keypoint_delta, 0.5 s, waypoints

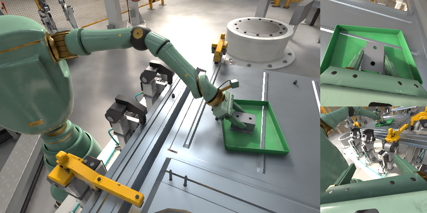R -578 393 271, 84 34 42, 44 4 -90, 110. L 286 525 480, 77 59 -24, -33 4 -94, 56. Camera 1519, -3 68 73, 100 5 0

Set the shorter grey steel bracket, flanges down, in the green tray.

R502500499499500501499500501 L501492501491504481504504519
